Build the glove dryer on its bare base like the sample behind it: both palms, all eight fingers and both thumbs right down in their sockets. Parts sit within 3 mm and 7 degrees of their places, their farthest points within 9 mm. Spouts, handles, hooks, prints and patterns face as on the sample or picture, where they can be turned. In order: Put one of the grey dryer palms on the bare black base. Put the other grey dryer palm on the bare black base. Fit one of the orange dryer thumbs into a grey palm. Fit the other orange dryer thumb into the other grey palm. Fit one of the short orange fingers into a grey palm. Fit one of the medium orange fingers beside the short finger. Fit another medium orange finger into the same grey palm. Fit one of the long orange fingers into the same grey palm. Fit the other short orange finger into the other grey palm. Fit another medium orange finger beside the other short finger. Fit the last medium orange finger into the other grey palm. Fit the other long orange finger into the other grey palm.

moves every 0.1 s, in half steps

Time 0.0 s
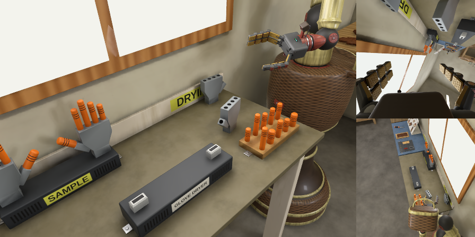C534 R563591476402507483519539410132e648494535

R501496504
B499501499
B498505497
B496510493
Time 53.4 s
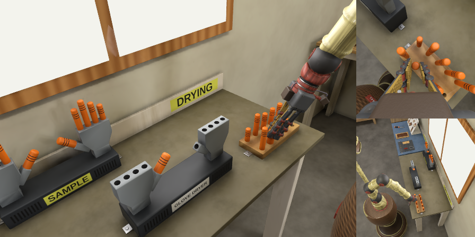C534 R573643427461592502505500600022e622489376

R502496499500500500491
R502488499
R502474499
R499448496496500499500
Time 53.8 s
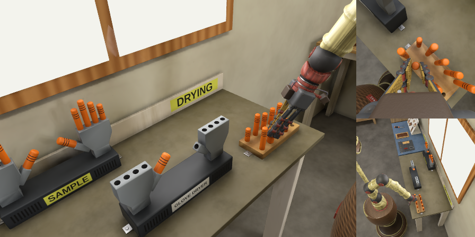C534 R573641427461592502505500600022e623488375

R498418494489498499500
R492394486480496495500
R487386475472496489500
R474392457469498479500
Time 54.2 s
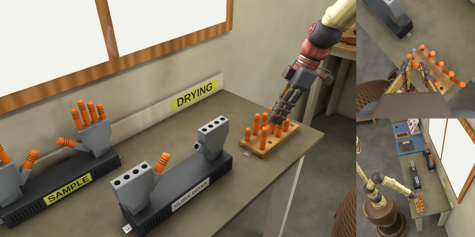C534 R572622424464593491503511599022e626480367

R461402442469498471500
R449418429475500463500
R439432421481502455500
R429450416492506450500
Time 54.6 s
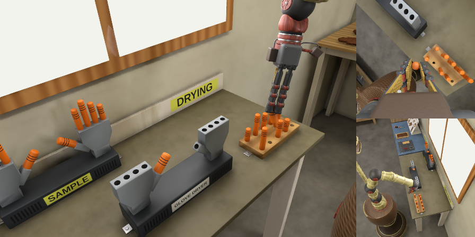C534 R562606412487596475509526596022e622476361

R421464416504508447500
R413480418517512448500
R408490424532514450500
R405498433544516457500
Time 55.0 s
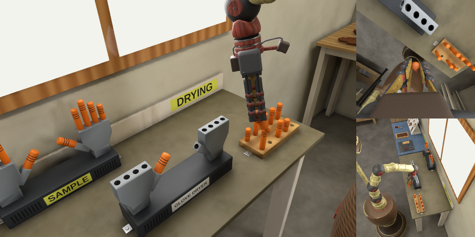C534 R545601396522597486523509597022e606479359

R401504442557518466500
R399512451566520478500
R395518458574518490500
R391522468576516506500
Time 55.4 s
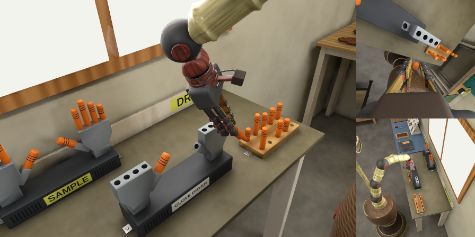C534 R523603386540588523532462587022e584487350

R390526478576514519500
R393528488570512528500
R400530499563508532500
R421526507550504530500
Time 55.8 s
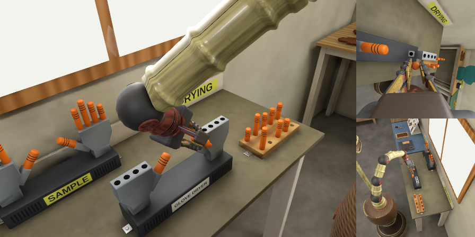C534 R501609382532573561547432556022e566499339

R450520516533502522500
R478510517516500514500
hold
R504498505
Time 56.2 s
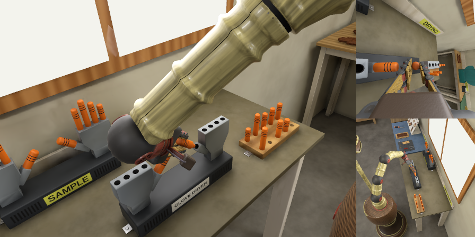C534 R493612384525565572555429545022e561504337

hold
hold
hold
R504496501
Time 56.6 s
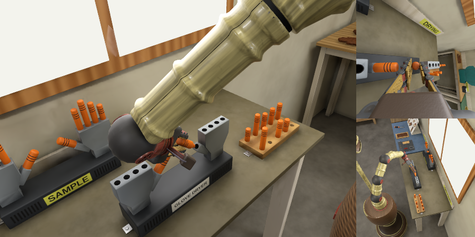C534 R493613385525565571555429545022e561504337

R507496502
R509496502
R507496502
hold
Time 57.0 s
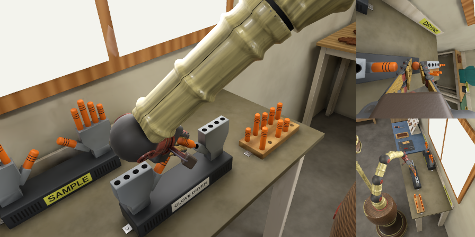C534 R494612385525565571555429545022e562504337

hold
hold
R509502504501500502500
R514508506
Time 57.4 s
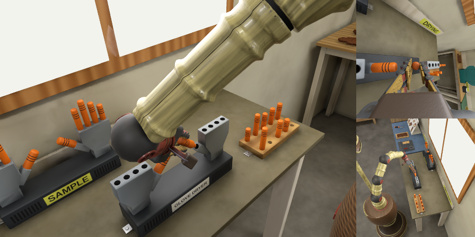C534 R494613385525565571555430545022e562504337

R517512510499498502500
R515510510
R515512510
R517514510
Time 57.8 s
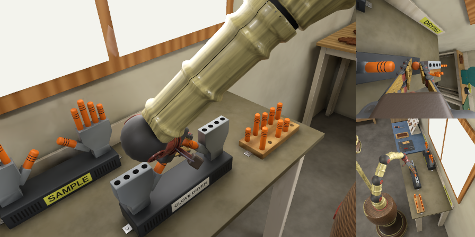C534 R497616387523566571555431546022e563503338

R520518511
R520520513
R520516511
R515510508
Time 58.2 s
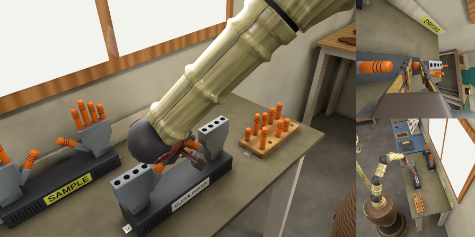C534 R498618388523566572555431546022e563503338

R509504504
R506500500
hold
R506498500
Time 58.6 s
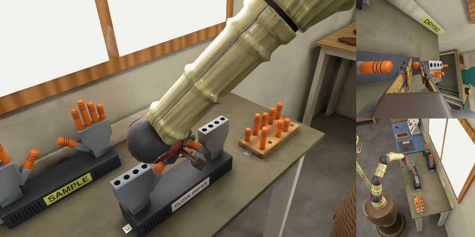C534 R498618388523566571555431546022e563503338

hold
hold
R504496499500500500500
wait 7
R504496499500500500510
hold
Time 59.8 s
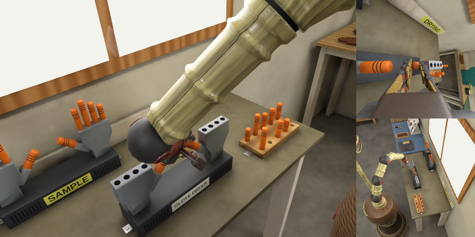C534 R498618388523566571555431546022e563503338

hold
hold
hold
hold
R502496499
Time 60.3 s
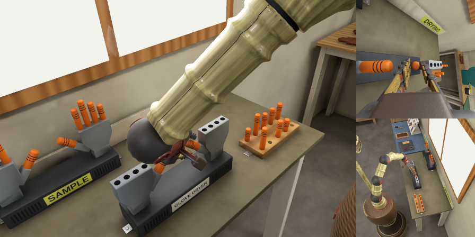C534 R498618388523566571555431546032e563503338

R499488490500502500500
R500478477
R504462462497504503500
R519456455494506508500
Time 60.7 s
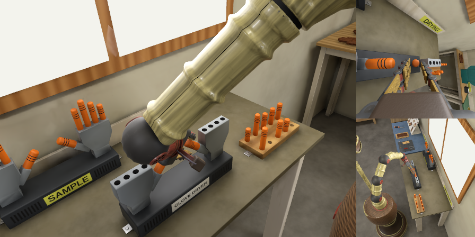C534 R498614384524567571556431546032e564502337

R553460465491508513500
R587476484488510516500
R608492509485514521500
R610504530484516523500
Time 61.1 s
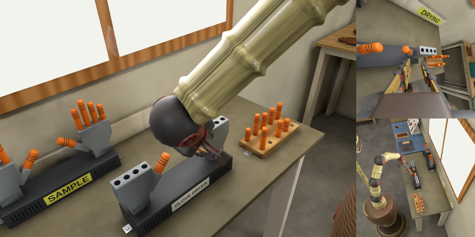C534 R512609380520574564566441547032e580491337

R606516545484516523500
R598524556484516525500
R590528564484518525500
R584530572487518527500
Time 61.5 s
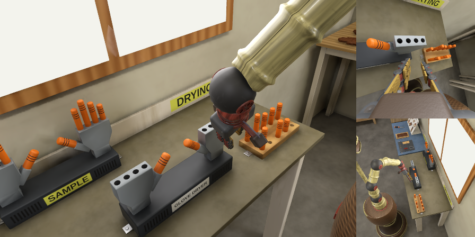C534 R532614391513584553580460544032e597483344

R576532581487518527500
R571536584489516526500
R560540589489516528500
R554546591491516527500
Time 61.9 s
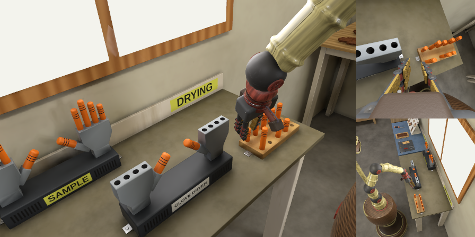C534 R545622407502590544591479537032e608481351

R546550593492514525500
R537556589494512522500
R526564578495510520500
R513566563498508515500
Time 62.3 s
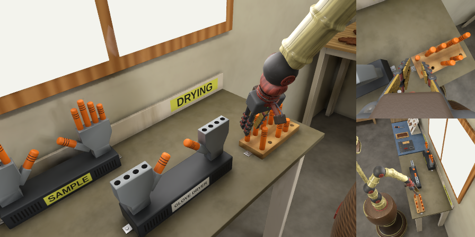C534 R553634425491592539596497529032e608486361

R505554540
R500536521
R498514507
hold
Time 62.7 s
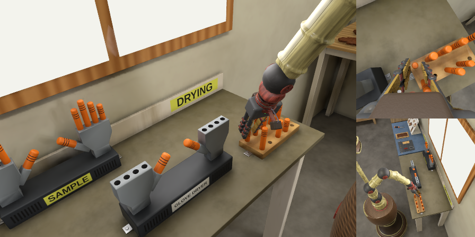C534 R553643430489591539596500527032e605492366

hold
hold
hold
hold
R502498499500500500478
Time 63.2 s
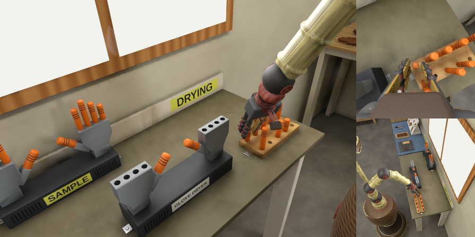C534 R553643430489591540596500527032e605492366

hold
hold
hold
hold
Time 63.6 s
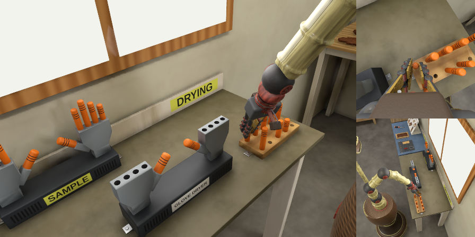C534 R553643430489591540596500527018e605492366

hold
hold
hold
hold
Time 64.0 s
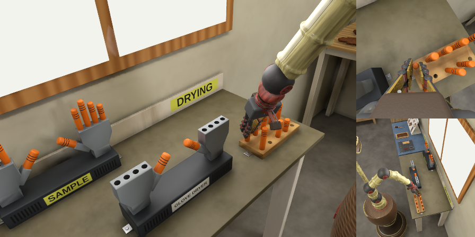C534 R553643430489591540596500527017e605492366

hold
R504494501
R504482501
R502462499
R499432498
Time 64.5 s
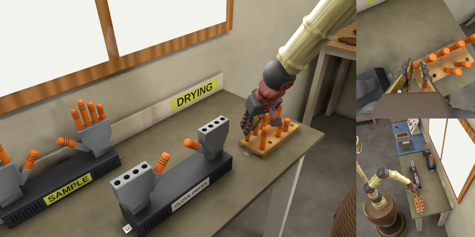C534 R553638430489591540596500527017e606490365

R498408494500498500500
R490390488500494500500
R480386481498492501500
R465388472498492501500
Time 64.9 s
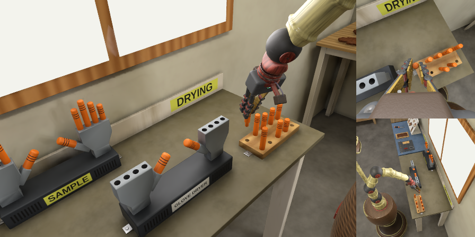C534 R550617428487591539595500531017e615479357

R454396463498492501500
R442404454500490500500
R436412447500490500500
R428422441500490500500
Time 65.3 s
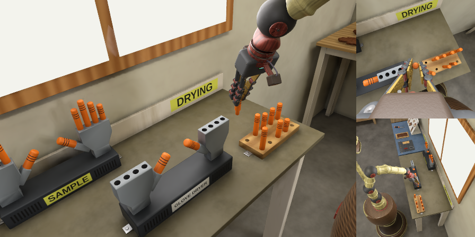C534 R538599418485591539593500536017e621474349

R423430438498490501500
R419440433498488501500
R415448432498488501500
R412456429498488501500
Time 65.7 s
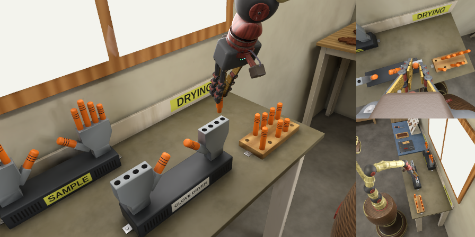C534 R521588405483591537590499543017e620474346

R411462427498490501500
R411470425500488500500
R409476426501488502500
R409482426499488502500
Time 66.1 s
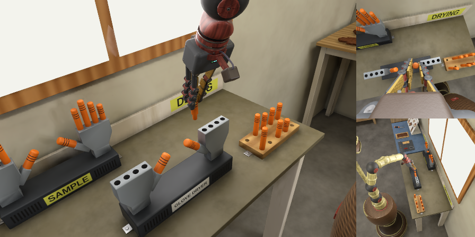C534 R502583390480591536587499550017e611475345

R409488426499490502500
R411496425499490502500
R408502424501490502500
R409508426501490502500
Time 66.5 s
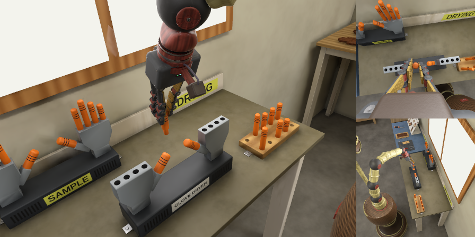C534 R483582375478591535583499556017e598479343

R411514425498490501500
R414522428498490501500
R414530430499490502500
R422538436501490502500
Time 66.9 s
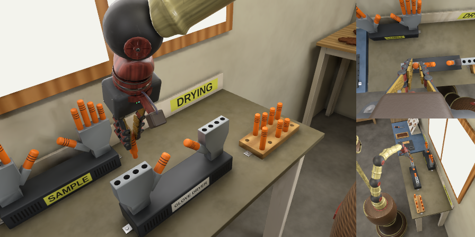C534 R465588361476591533579499561017e583486339

R435542445501492502500
R456536462
R475526478499498502500
R492510492499498502500
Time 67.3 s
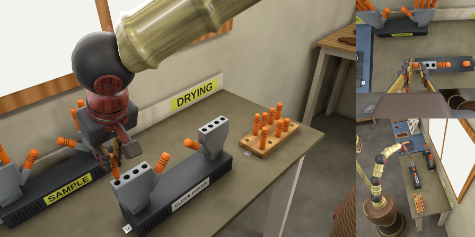C534 R456596354475591532578499563017e573493336

hold
hold
hold
hold
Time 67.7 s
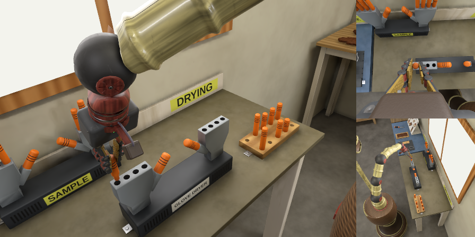C534 R456596354475591532577499563017e572493336

R502504499501500502500
R502512499
R504518499
R504520499501500502500
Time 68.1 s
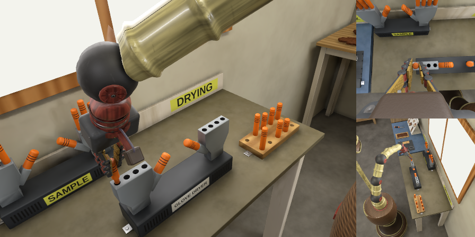C534 R456599354474591532577500563017e572494335

R504520499
R504520499
R504526499
R504528501
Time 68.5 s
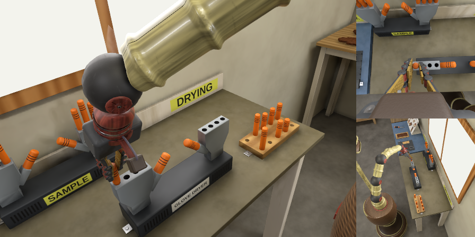C534 R456602353473590533577501563017e571495335

R504524501
R504516501
R504506501
R504500501
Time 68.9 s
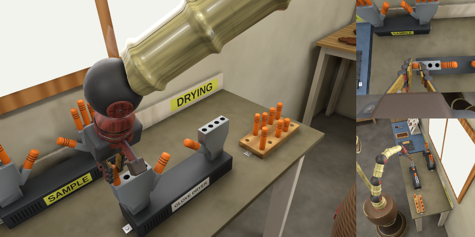C534 R455603353473590533577501563017e570496335

hold
R506498500
hold
hold
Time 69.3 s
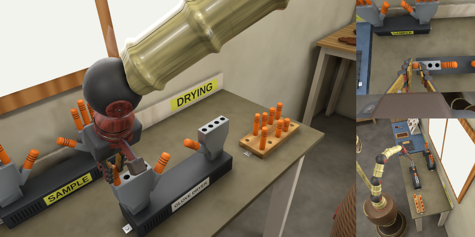C534 R456603353473591533577500563017e570495335

R504498501499500498515
hold
hold
hold
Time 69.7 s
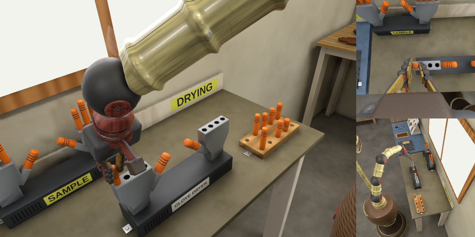C534 R456604353474591532577500563021e570495335

hold
hold
hold
R504496499
R506490498
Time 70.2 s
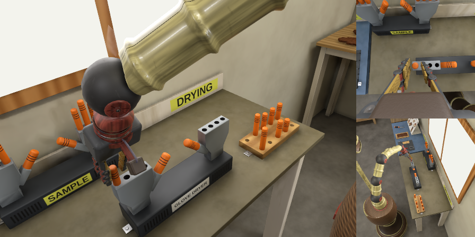C534 R456604353474591532577500563032e570496335

R507478496
R516458498498498501500
R529442500497496497500
R554440514494494493500
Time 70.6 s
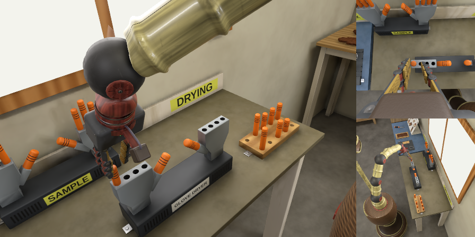C534 R459596353474592531576500565032e574492336

R579454530492494492500
R598474546491492490500
R606488554491490490500
R604500554489490491500
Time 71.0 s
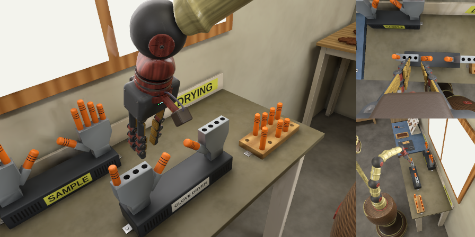C534 R478591362478595523572500570032e588484340

R604506554488490493500
R603510557488490493500
R603512557490490494500
R601514557491492498500
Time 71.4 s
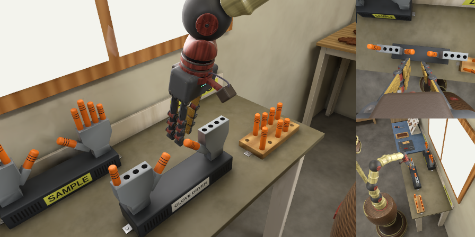C534 R498594373479597514567504574032e603478345

R601518557492492500500
R601520557492492502500
R599520558495494504500
R599522560495494505500
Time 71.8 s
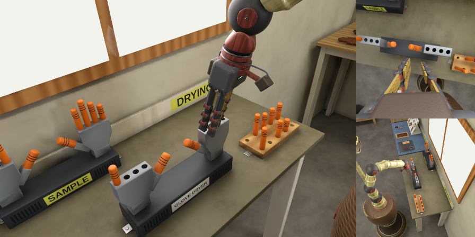C534 R518598385476597508563510577032e616475347

R598524560497494505500
R598526560500496506500
R597528558504498505500
R595528559506498507500
